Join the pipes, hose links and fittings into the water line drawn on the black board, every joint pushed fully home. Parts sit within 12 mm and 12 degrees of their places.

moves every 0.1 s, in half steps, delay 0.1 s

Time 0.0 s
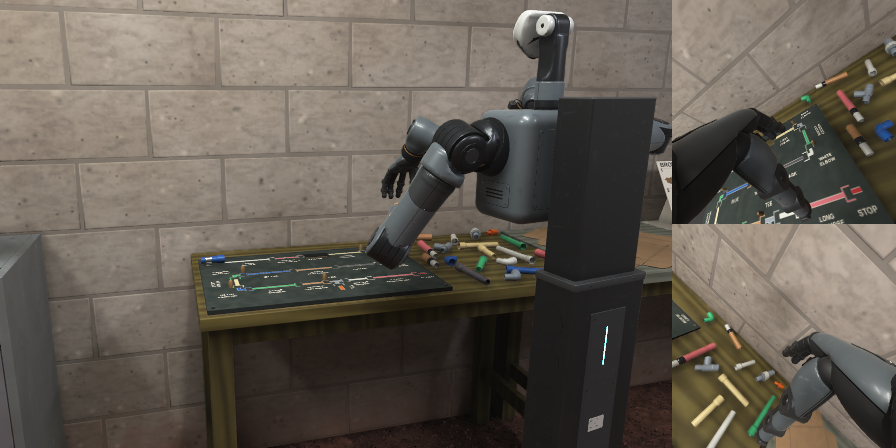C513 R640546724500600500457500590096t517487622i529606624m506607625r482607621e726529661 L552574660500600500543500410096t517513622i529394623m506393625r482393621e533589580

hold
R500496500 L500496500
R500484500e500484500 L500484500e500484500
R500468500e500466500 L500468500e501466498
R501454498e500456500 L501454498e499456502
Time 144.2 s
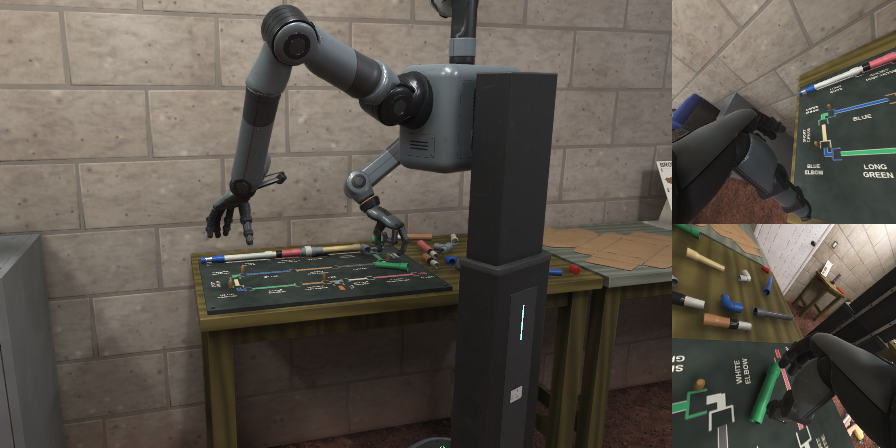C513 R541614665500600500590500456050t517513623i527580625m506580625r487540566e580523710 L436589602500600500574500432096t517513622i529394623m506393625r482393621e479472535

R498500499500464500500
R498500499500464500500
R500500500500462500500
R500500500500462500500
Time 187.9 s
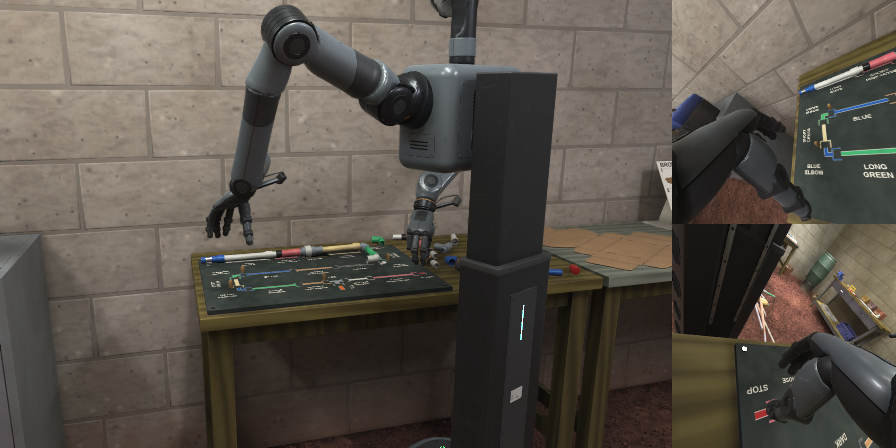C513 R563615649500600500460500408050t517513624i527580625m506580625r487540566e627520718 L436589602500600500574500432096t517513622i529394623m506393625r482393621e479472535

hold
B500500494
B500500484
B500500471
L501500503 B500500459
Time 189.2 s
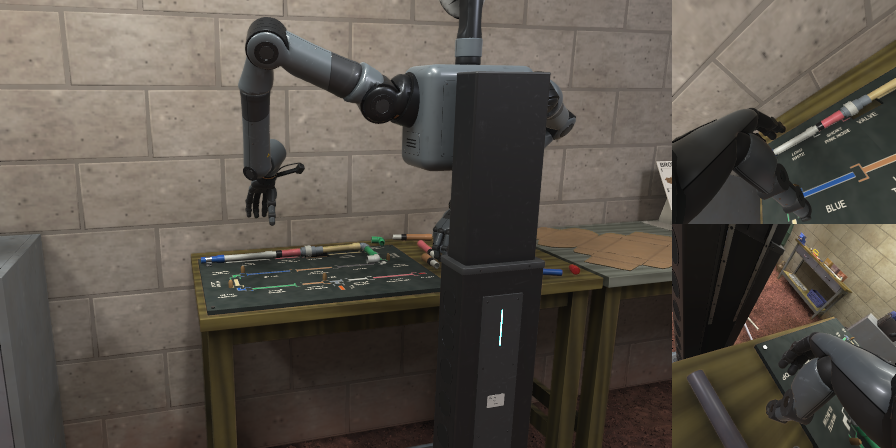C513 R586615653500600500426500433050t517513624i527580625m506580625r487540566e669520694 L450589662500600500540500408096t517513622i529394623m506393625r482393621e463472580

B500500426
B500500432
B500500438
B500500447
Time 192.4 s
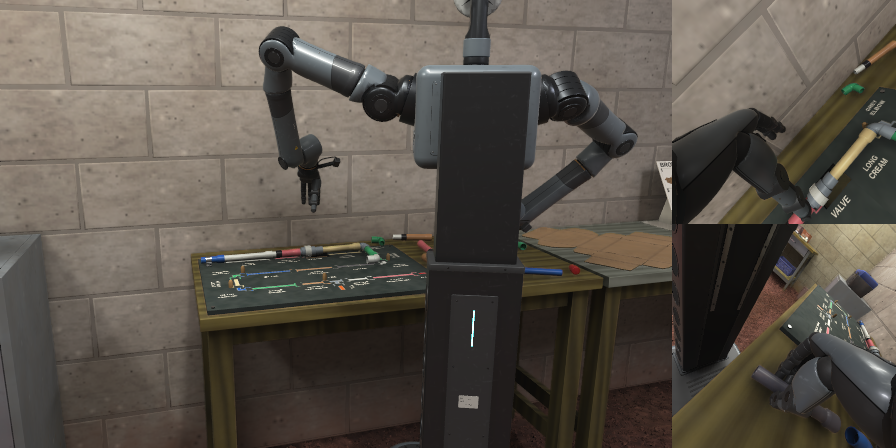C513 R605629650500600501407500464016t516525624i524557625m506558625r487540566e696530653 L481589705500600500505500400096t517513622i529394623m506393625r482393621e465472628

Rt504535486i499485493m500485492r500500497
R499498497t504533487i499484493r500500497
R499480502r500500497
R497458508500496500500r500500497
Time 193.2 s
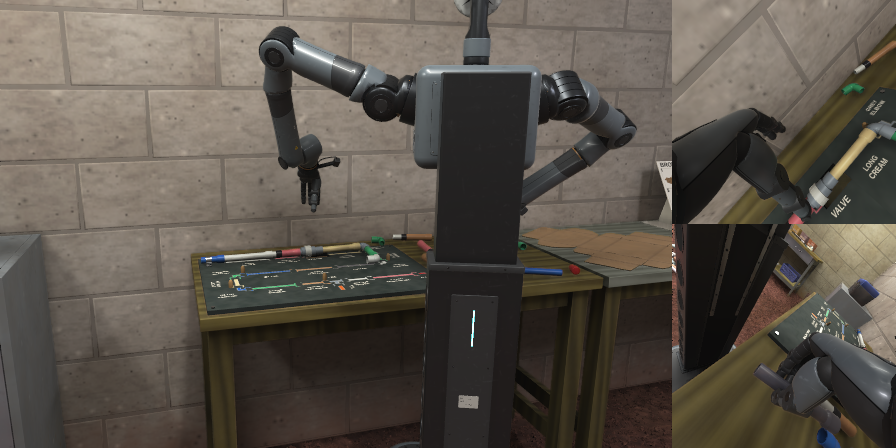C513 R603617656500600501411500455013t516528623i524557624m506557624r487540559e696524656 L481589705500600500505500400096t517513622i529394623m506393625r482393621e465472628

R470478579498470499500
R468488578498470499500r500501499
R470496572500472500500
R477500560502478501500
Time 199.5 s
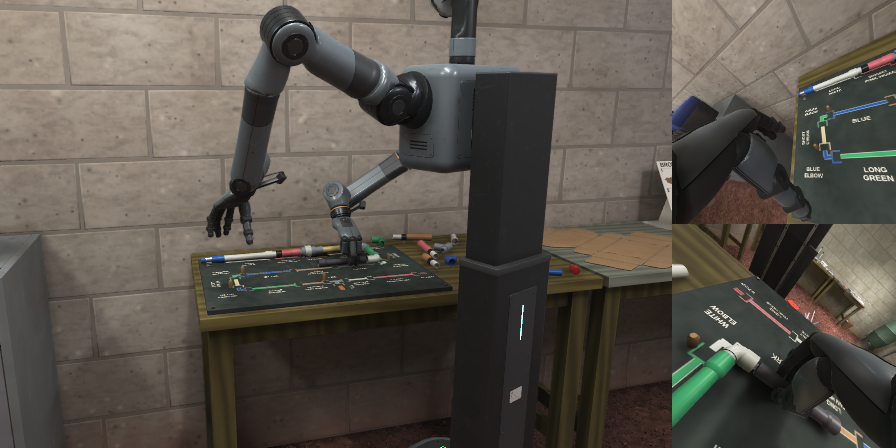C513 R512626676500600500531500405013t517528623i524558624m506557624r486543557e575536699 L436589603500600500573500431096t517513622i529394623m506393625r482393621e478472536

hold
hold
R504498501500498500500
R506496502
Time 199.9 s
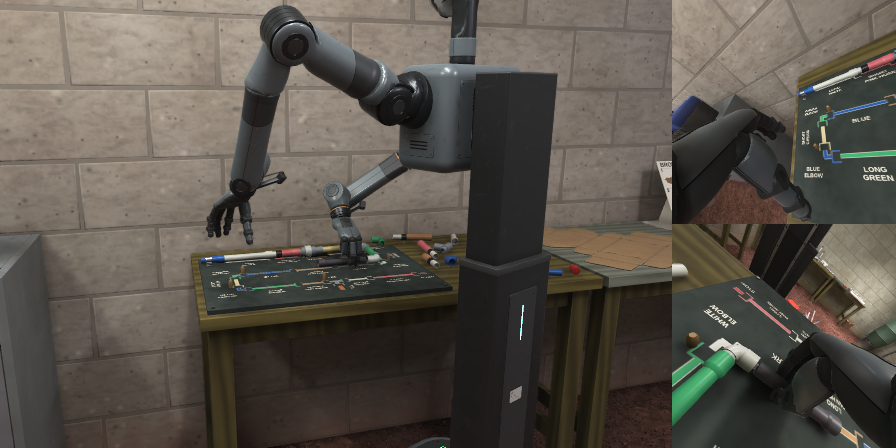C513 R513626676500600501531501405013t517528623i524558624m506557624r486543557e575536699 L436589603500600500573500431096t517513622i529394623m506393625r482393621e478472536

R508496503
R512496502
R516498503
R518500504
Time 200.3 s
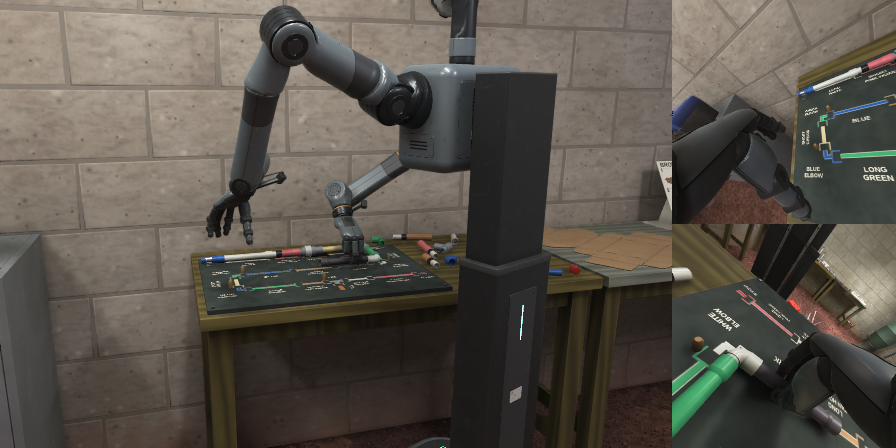C513 R514625676500600501531501405013t517528623i524558624m506557624r486543557e577535701 L436589603500600500573500431096t517513622i529394623m506393625r482393621e478472536

R515500505501500498500
hold
hold
R499498502 L504498501
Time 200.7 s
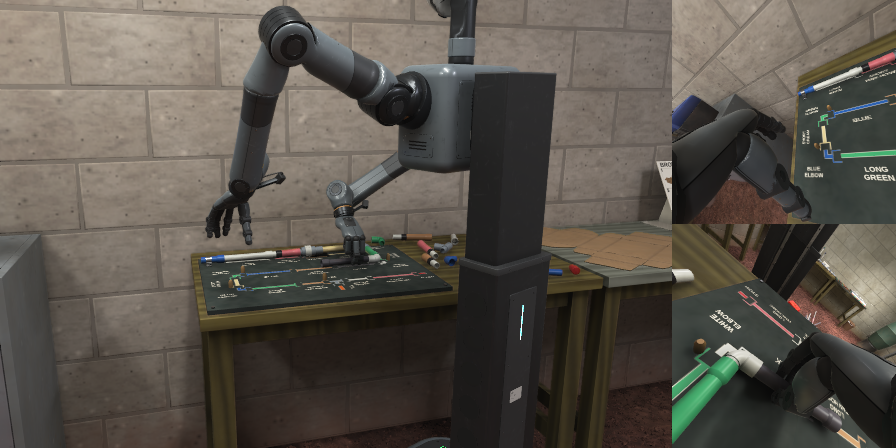C513 R515626676500600501532501405013t516528623i524557624m506558624r486543557e578535702 L435589603500600500573500432096t517513622i529394623m506393625r482393621e478472536

R488498498
R486498497
R489498496
R492498497
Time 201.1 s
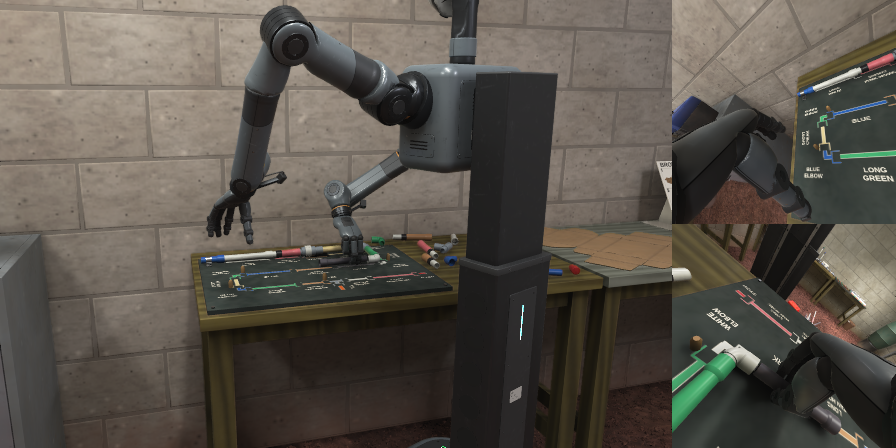C513 R513625676500600501531501405013t517528623i524557624m506557624r486543557e576535700 L436589604500600500573500431096t517513622i529394623m506393625r482393621e478472536

hold
hold
R501500498 L501498498
hold
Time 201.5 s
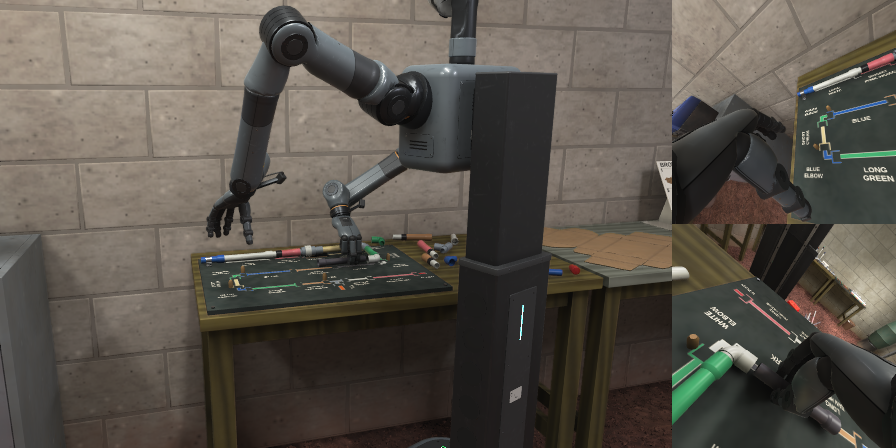C513 R512625676500600501531501405013t517528623i524557624m506557624r486543557e575535699 L436589603500600500573500431096t517513622i529394623m506393625r482393621e478472537

hold
R500500500 L502500501
L501500503
R501500503
R503502503499502502500 L500500500
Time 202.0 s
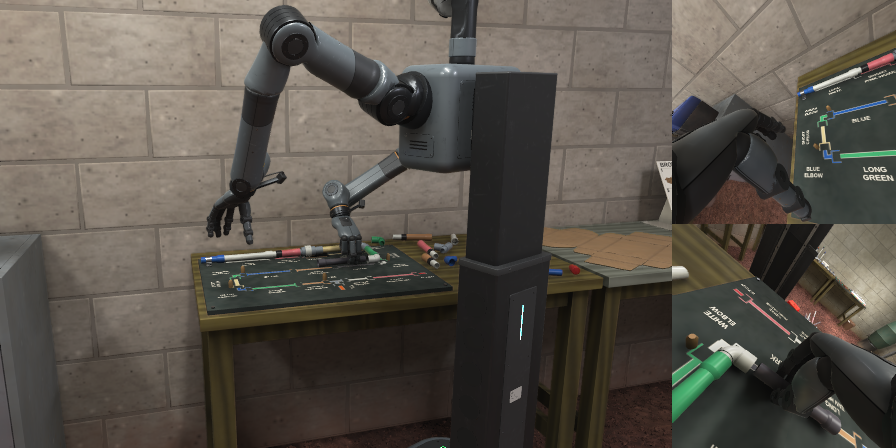C513 R512625676500600501531501405013t517528623i524557624m506557624r486543557e575536699 L436589603500600500573500431096t517513622i529394623m506393625r482393621e478472536

R503504503
R502506501
R502506501
hold
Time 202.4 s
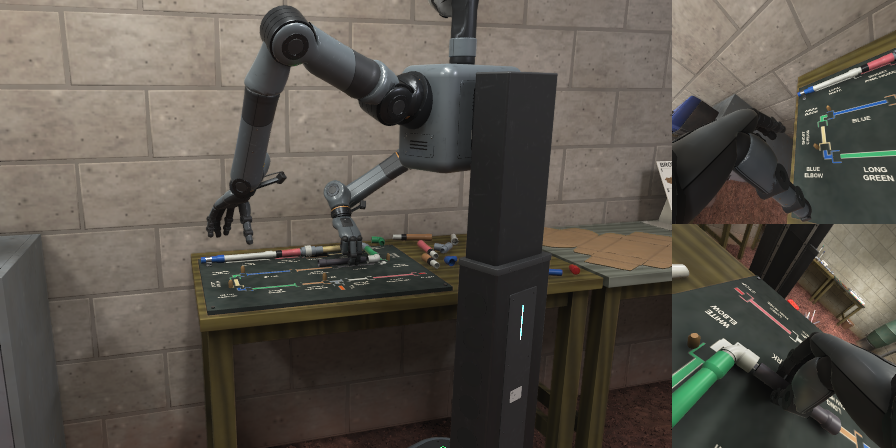C513 R513626676500600500531501405013t517528623i524557624m506557624r486543557e576536699 L436589603500600500573500432096t517513622i529394623m506393625r482393621e478472536

hold
hold
R504500501
R506498502501500498500
R508498503
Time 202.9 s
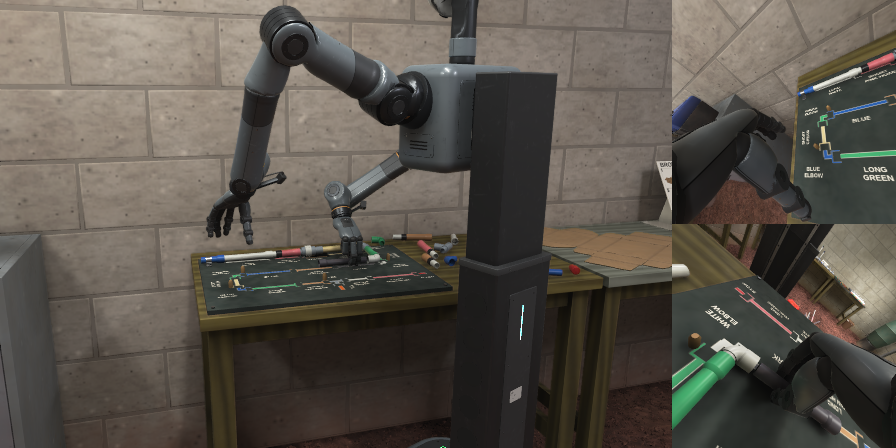C513 R513626676500600501531501405013t517528623i524557624m506557624r486543557e576536699 L436589603500600500573500431096t517513622i529394623m506393625r482393621e478472536

R510498501i499482492m500486493
R516498503
R518498504
R511500504
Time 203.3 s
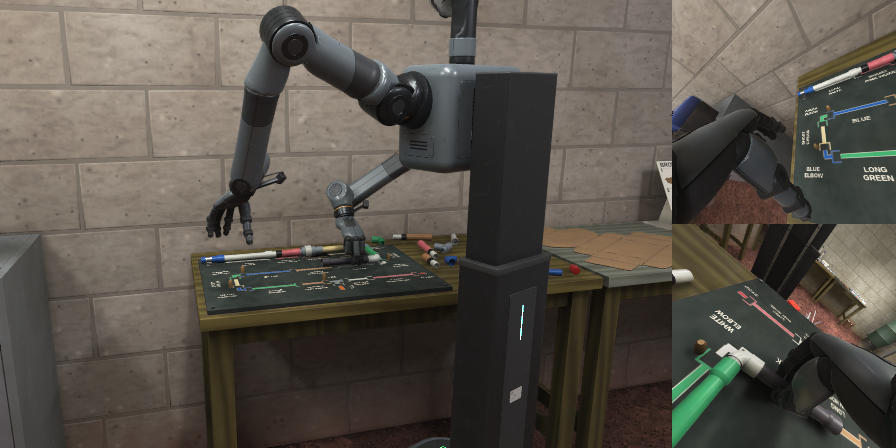C513 R516626677500600501530501405013t517528623i524558624m506557624r486543557e578535701 L436589603500600500573500431096t517513622i529394623m506393625r482393621e478472536

R504500501
hold
hold
R506500502
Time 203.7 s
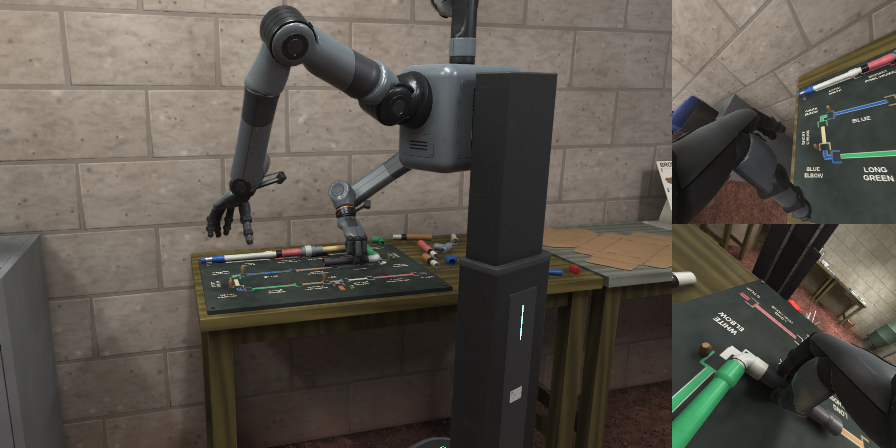C513 R517626677500600501530501405013t517528624i524558624m506557624r486543557e579535702 L436589603500600500573500431096t517513622i529394623m506393625r482393621e478472536

R513500505
R515500505
R512498502
R508498503
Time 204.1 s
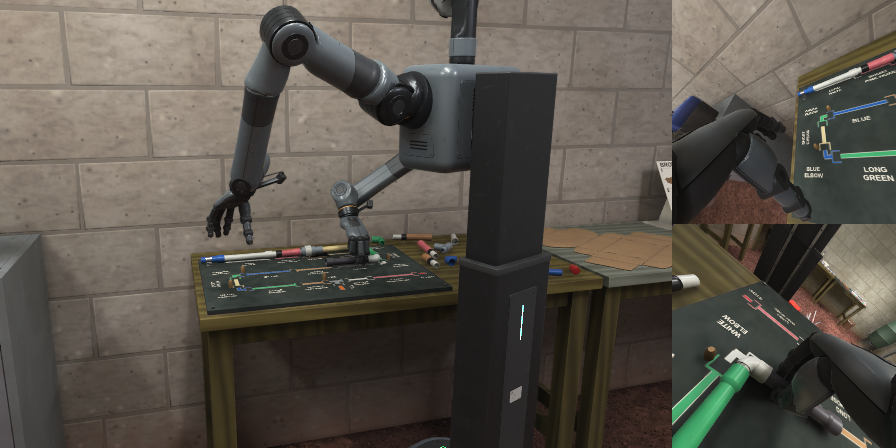C513 R519626678500600501530501405013t517528623i524557624m506557624r486543557e581535703 L436589603500600500573500431096t517513622i529394623m506393625r482393621e478472536

hold
R506500502
hold
Rt503524492i499486494m500489495
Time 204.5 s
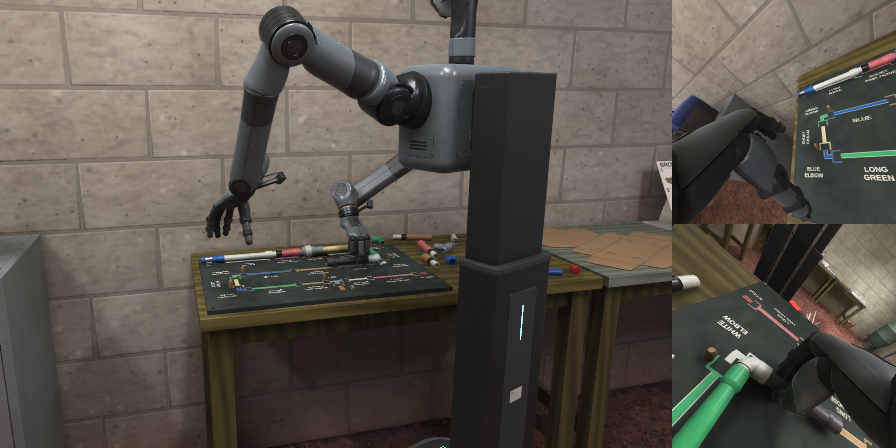C513 R519626677500600501531501405013t516528623i524557624m506557624r486543557e581535704 L436589603500600500573500432096t517513622i529394623m506393625r482393621e478472536

R503500503t501508498i500495498m500496498
R501500503t500499500i500501500m500501500
Rt500499500i500501500m500501500
R502500501t500499500i500501500m500501500
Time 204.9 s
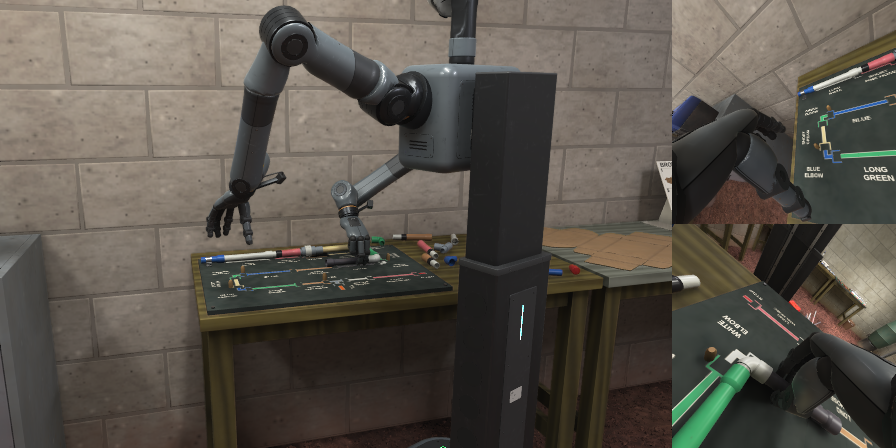C513 R519626678500600501530501405017t516526624i525559625m506559625r486543557e581535704 L436589603500600500573500431096t517513622i529394623m506393625r482393621e478472536

Rt500498500i500502500m500502500
R502494501t501496500i501507500m500507500r500499502
R504472506498496499500t501491500i501513500m500513500r500499505
R507450511498488499500t501488500i502516500m500516500r500498506
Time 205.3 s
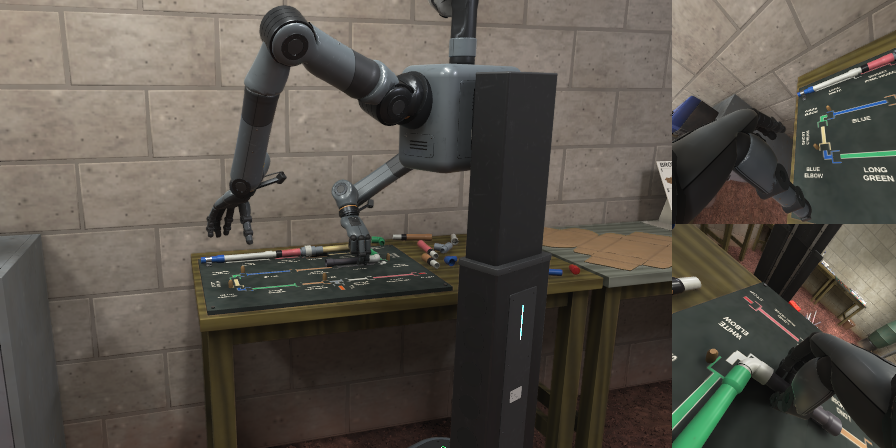C513 R519625678501600501531501405025t516523624i525564625m506564625r487542558e581535704 L436589603500600500573500431096t517513622i529394623m506393625r482393621e478472536

R515450522498478499500t500488500i501515500m500515500r500498506
R525462532496470499500t500494500r500499505
R527474537496464499500
R529486538496462499500r500500502
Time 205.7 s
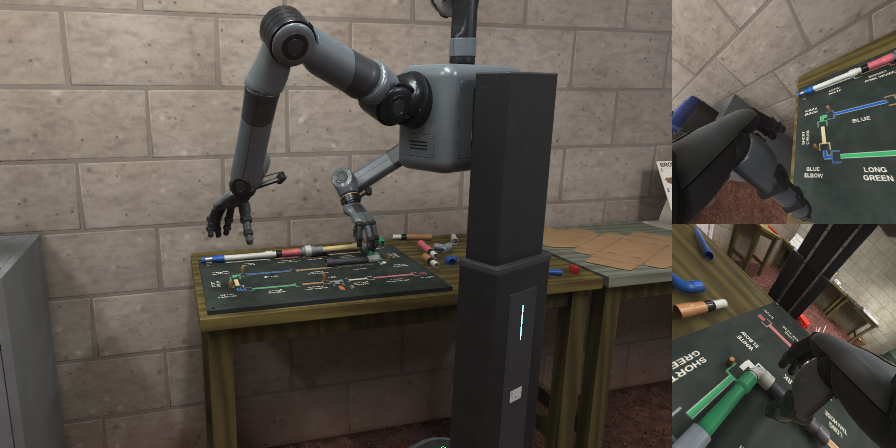C513 R523615683501600499548499412053t517511624i527581625m506581625r487540565e583528708 L436589603500600500573500431096t517513622i529394623m506393625r482393621e478472536

R529494538497462497500
R527500537497464497500
R527500537499464497500
R529500538499462497500
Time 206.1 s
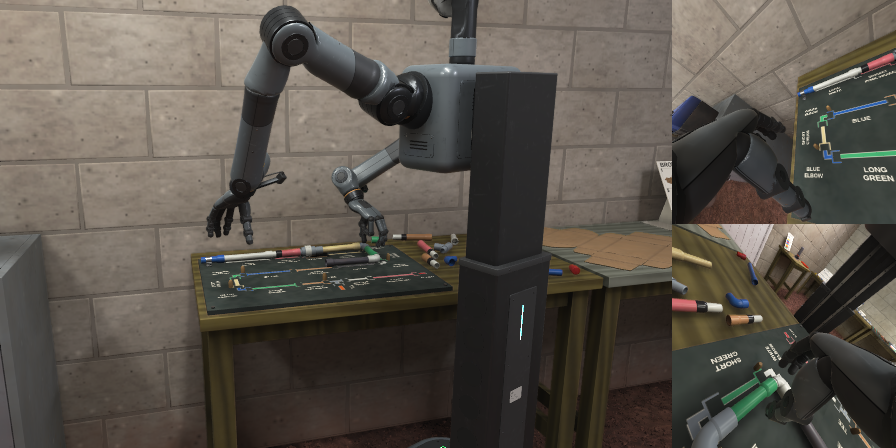C513 R530614692503600497571496430054t517511624i527582625m506582625r487540566e582525709 L436589603500600500573500431096t517513622i529394623m506393625r482393621e478472536

R529500538497462497500
R529500538499464497500
R527500537499464497500
R528500535499464496500
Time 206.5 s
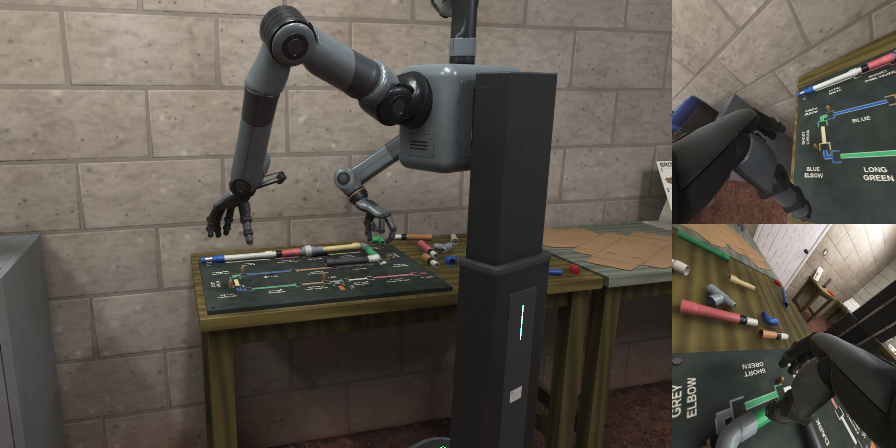C513 R536614700505600497588494453054t517511624i527582625m506582625r487540566e581523710 L436589603500600500573500431096t517513622i529394623m506393625r482393621e478472536

R528500535499462496500
R528500535499462497500
R529500538499464497500
R529498538499464496500
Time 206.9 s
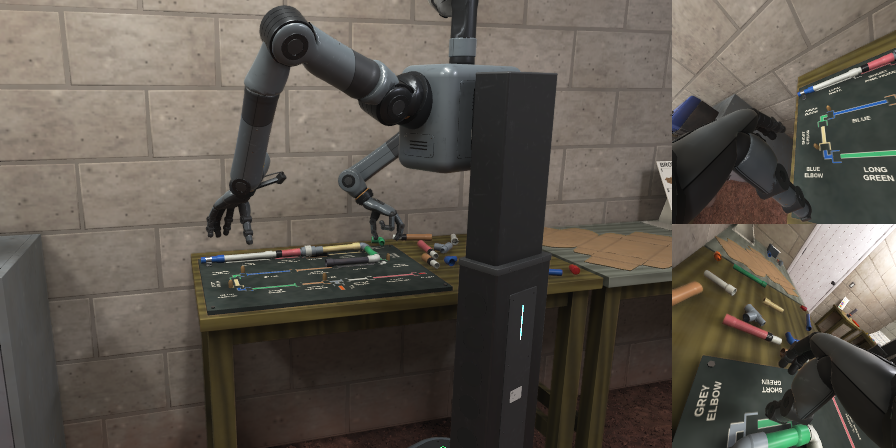C513 R542614708508600498598492480054t517511624i527582625m506582625r487540566e582519711 L436589603500600500573500431096t517513622i529394623m506393625r482393621e478472536

R527498537499464496500
R527500533501466496500
R516500521501480498500
hold
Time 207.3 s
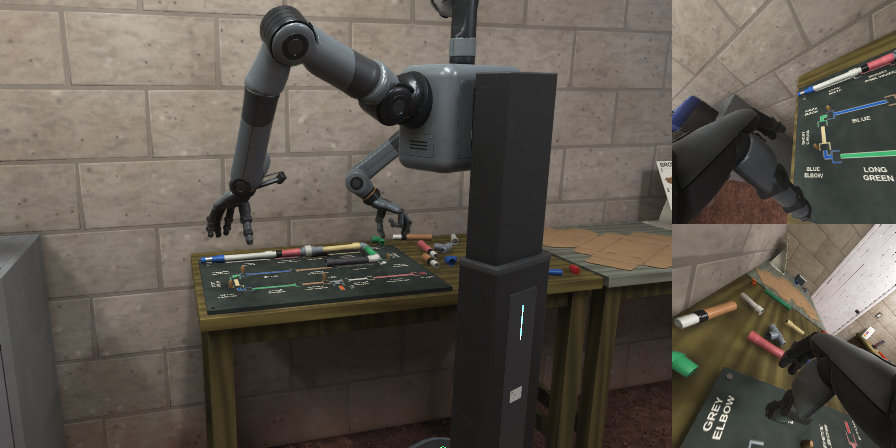C513 R548614716511599501599489506054t517511624i527582625m506582625r487540566e583515713 L436589603500600500573500431096t517513622i529394623m506393625r482393621e478472536

hold
hold
hold
R514500515501484498500
R525500530501468498500
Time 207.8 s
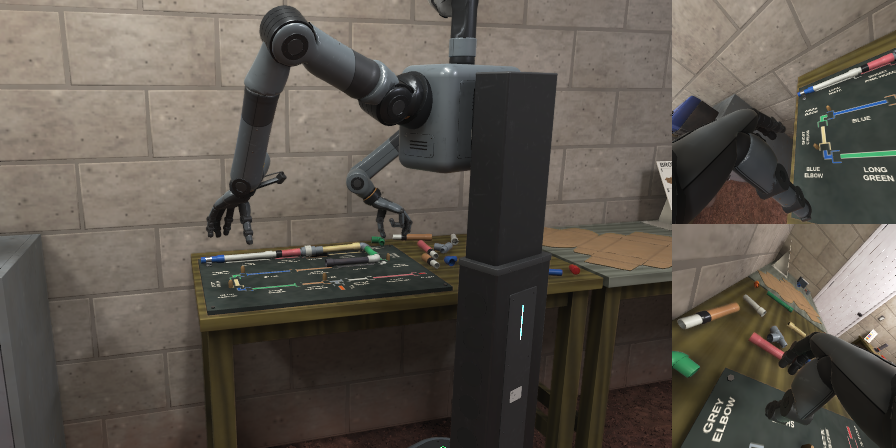C513 R549614717511599501599489508054t517511624i527582625m506582625r487540566e583515713 L436589603500600500573500431096t517513622i529394623m506393625r482393621e478472536

R529500538501462498500
R529500538501462496500
R530500536501464496500
R528498535501464498500
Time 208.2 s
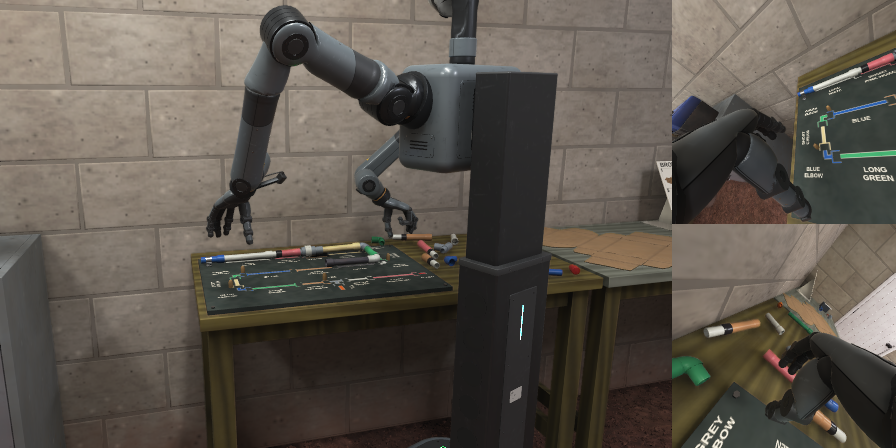C513 R555614725513599505592486536054t517511624i527582625m506582625r487540566e586510715 L436589603500600500573500431096t517513622i529394623m506393625r482393621e478472536

R530498536501464496500
R530500536501462496500
R530500536501462496500
R528500535503464499500
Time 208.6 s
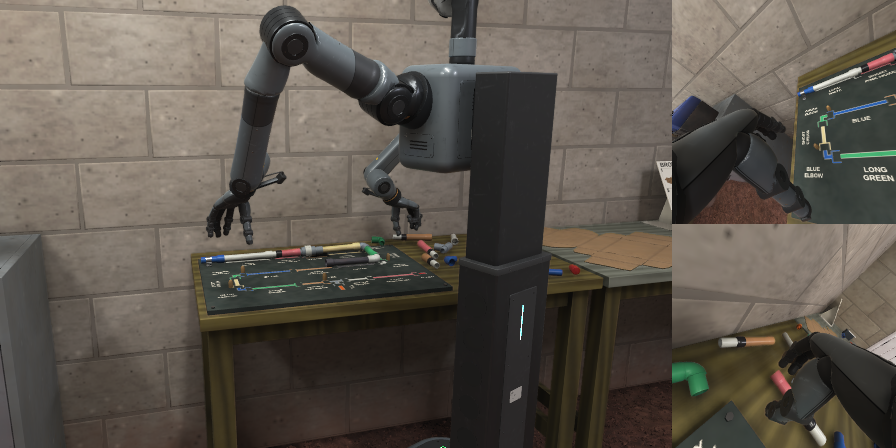C513 R561614733513599510578484561054t517511624i527582625m506582625r487540566e590505718 L436589603500600500573500431096t517513622i529394623m506393625r482393621e478472536

R528500535503464499500
R530500536503464499500
R530498536503464499500
R530500536503464497500e537488509
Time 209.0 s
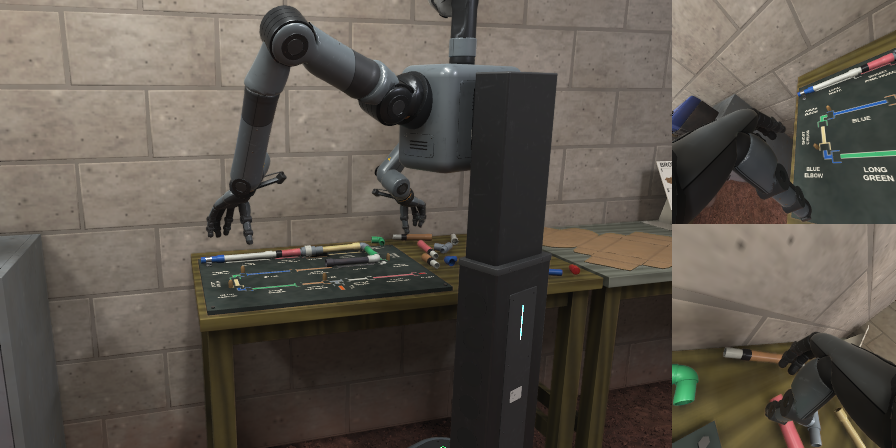C513 R568614742511598515558482580054t517511624i527582625m506582625r487540566e595500719 L436589603500600500573500431096t517513622i529394623m506393625r482393621e478472536

R530500536503462497500
R532500537503462499500
R530500536504464501500e547486506
R530500536504464499500e557494505
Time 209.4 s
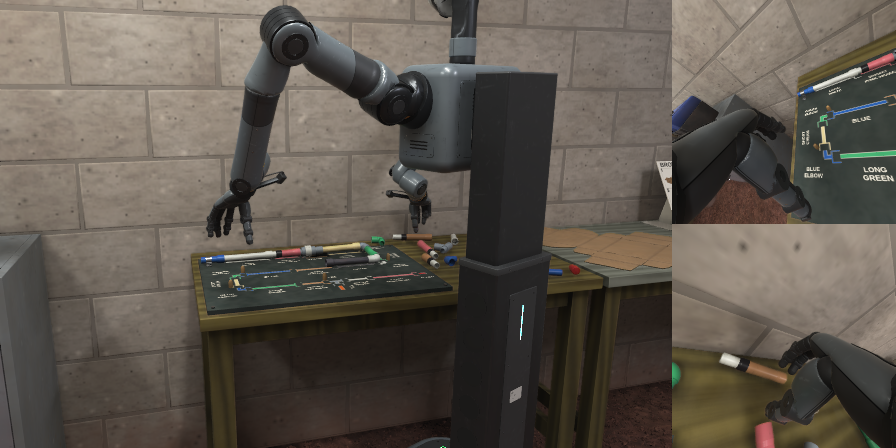C513 R574614750507598520532479592054t517511624i527582625m506582625r487540566e602496721 L436589603500600500573500431096t517513622i529394623m506393625r482393621e478472536

R530500536504466499500
R527502533502468501500e544494501
R519506524502476501500e536500500
R514512514502484501500e525512500
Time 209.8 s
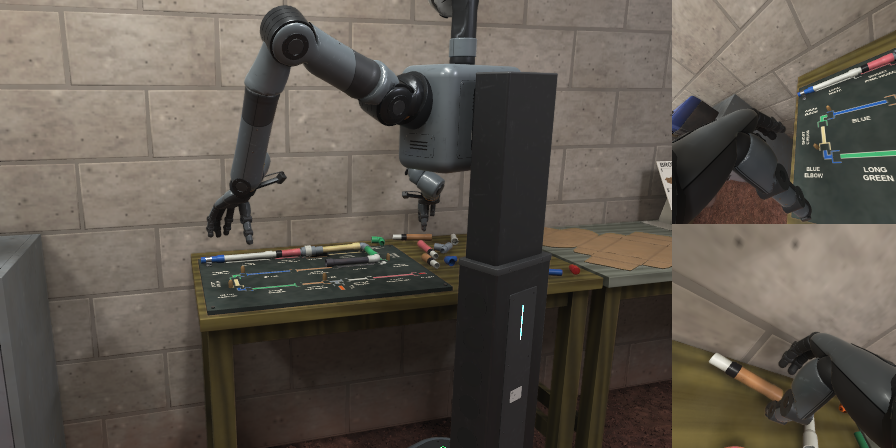C513 R580615757502597523508477597054t517511624i527582625m506582625r487540566e613494722 L436589603500600500573500431096t517513622i529394623m506393625r482393621e478472536

R507510509502490501500
R504506506
hold
R500502500500500500500
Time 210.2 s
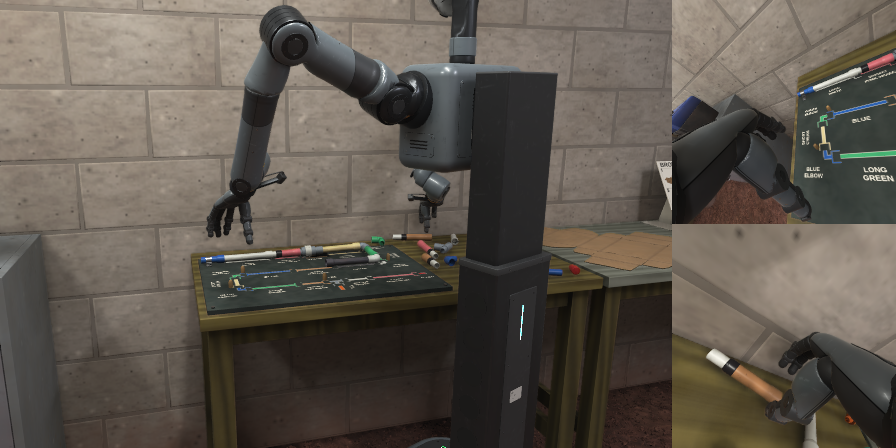C513 R581616759500597524502476597054t517511624i527582625m506582625r487540566e617496722 L436589603500600500573500431096t517513622i529394623m506393625r482393621e478472536

hold
hold
hold
R497516509t500505500i500495500m500495500
R495532520
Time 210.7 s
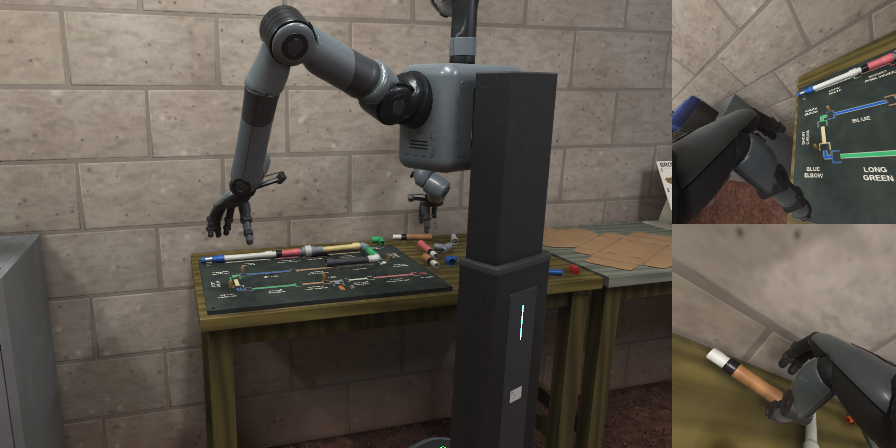C513 R581617760500597524502476597054t517511624i527582625m506581625r487540566e617496722 L436589603500600500573500431096t517513622i529394623m506393625r482393621e478472536

R495542520t500505500i500495500m500495500
R495544513t500504500i500495500m500495500
R498538506t500504500i500495500m500495500
R500526500t500504500
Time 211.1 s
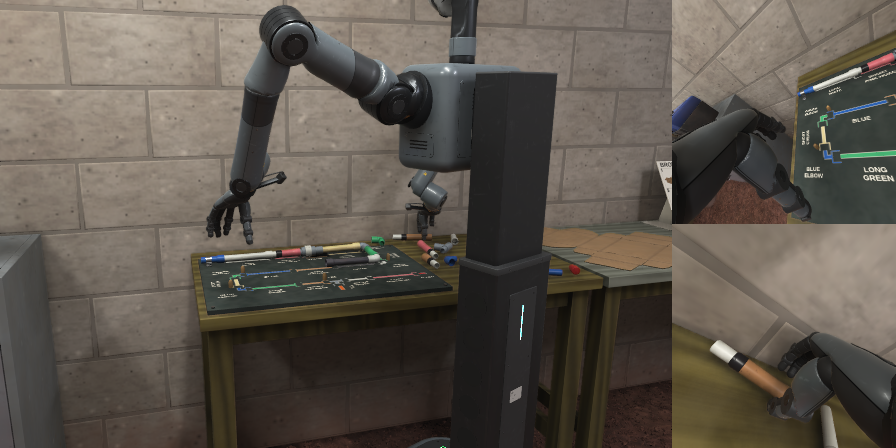C513 R580626763500597524502476597041t517517624i526575625m506574625r487540566e613504722 L436589603500600500573500431096t517513622i529394623m506393625r482393621e478472536

R500516500t500502500
R502516501t501508499i500495499m500496499r500500499
Rt502513498i499493499m500494498r500500497
Rt501500501i500501500m500501500r500500501
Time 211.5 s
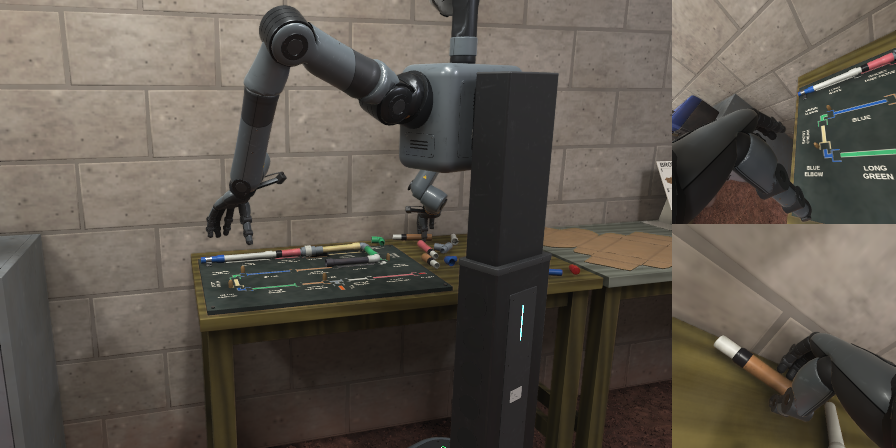C513 R580628762500597524502477597030t516523623i526570624m506570624r487540566e612506722 L436589602500600500573500431096t517513622i529394623m506393625r482393621e478472536

Rt500495502
Rt500491502r500500502
R502512501t500497501i500497500m500497500
Rt500502501i500495500m500495500
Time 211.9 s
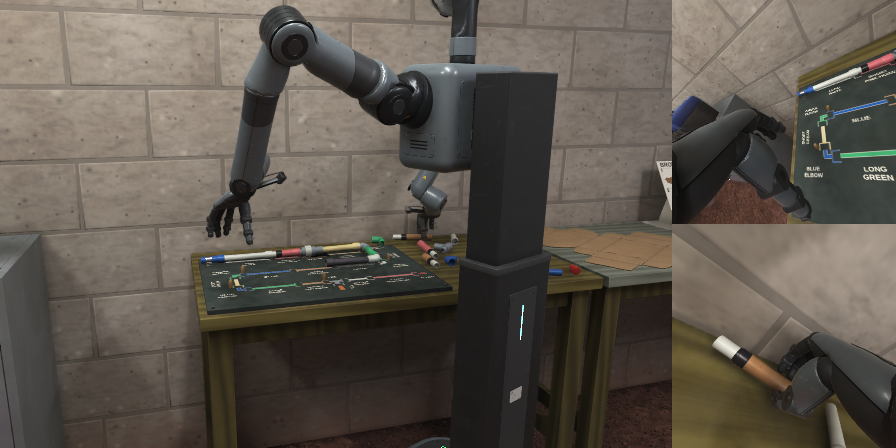C513 R580628763500597524502476597028t517527623i526571625m506572625r487540567e612506722 L436589603500600500573500431096t517513622i529394623m506393625r482393621e478472536

Rm500495500
Rt500501501i500495500m500495500
Rt500498500i500499500m500499500
Rt501504499i500497499m500497499r500500499
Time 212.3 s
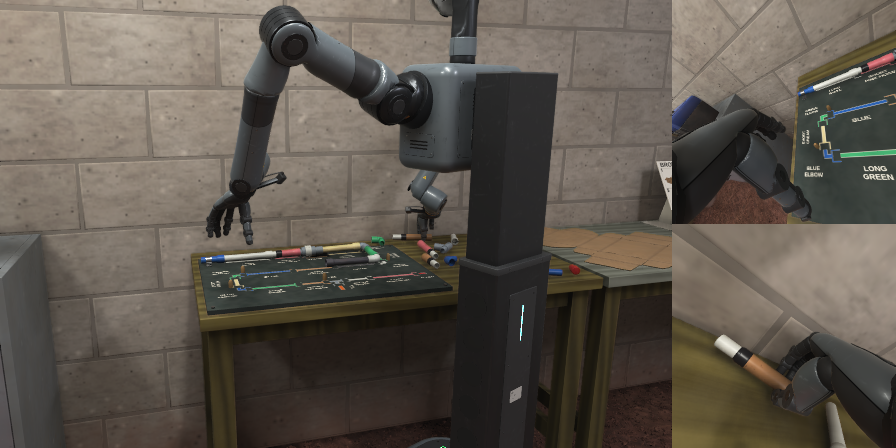C513 R580628763500597524502476597021t517529623i525567625m506567625r487540567e612506722 L436589603500600500573500431096t517513622i529394623m506393625r482393621e478472536

Rt501511497i500495498m500495497r500500497
Rt502515496i499493498m500493497
Rr500500497
Rr500500497
Ri499493498m500493498r500500497
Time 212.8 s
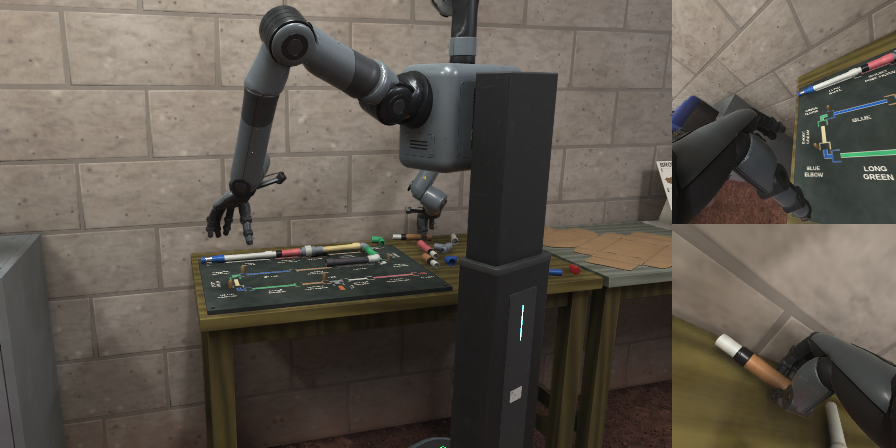C513 R580628763500597524502476597019t517531622i525566624m506566624r487540564e612507722 L436589603500600500573500431096t517513622i529394623m506393625r482393621e478472536

Rr500500497
Rr500500497
hold
Rr500501498
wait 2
R501482498500504500500r500501499
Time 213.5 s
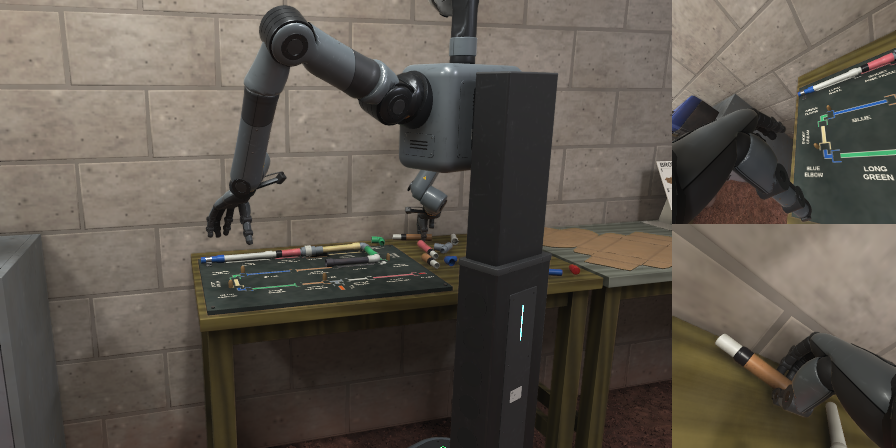C513 R580628763500597524502476597019t517531622i525566624m506566624r487541558e612507722 L436589603500600500573500431096t517513622i529394623m506393625r482393621e478472536

R500454489501510498500
R495438471503520499500
R493438449502530501500t501514496r500501499
R490452437500536500500
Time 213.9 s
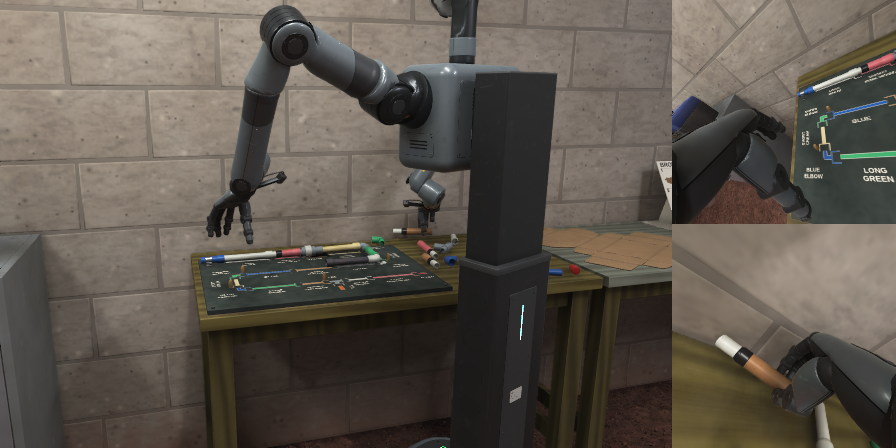C513 R580620760502597524510476597019t517531623i525566624m506566624r487542557e614500722 L436589604500600500573500431096t517513622i529394623m506393625r482393621e478472536

R489472435500538500500
R488486437501538498500
R490492437499538497500
R491496435498538499500
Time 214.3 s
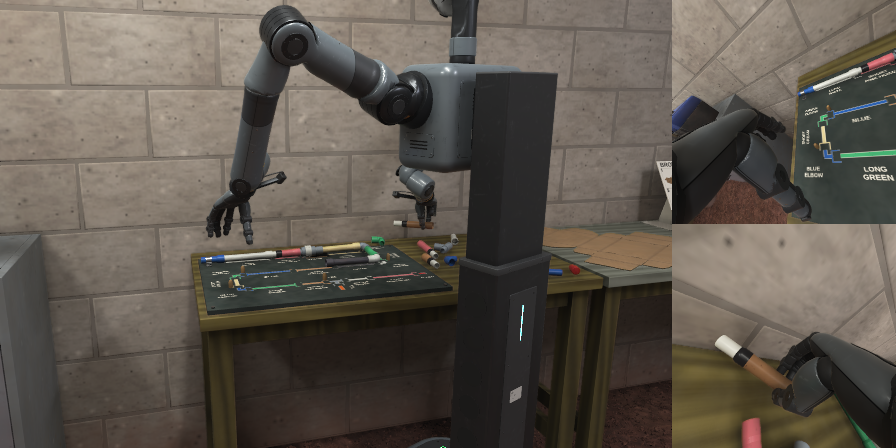C513 R578613746509597523536475590019t517531623i525566624m506566624r486543556e611499722 L436589603500600500573500431096t517513622i529394623m506393625r482393621e478472536

R491498435500538500500
R491500435500538500500
R490500437500538500500
R490502439500538500500
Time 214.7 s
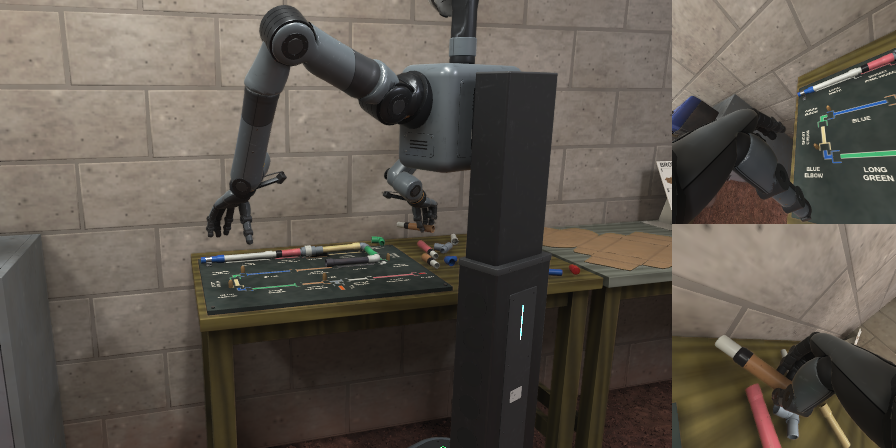C513 R576612731515597519561476576019t517531623i525566624m506566624r486543556e605505721 L436589603500600500573500431096t517513622i529394623m506393625r482393621e478472536

R492502440500538500500
R492500438500538500500
R490498437500536500500
R493500442500534500500
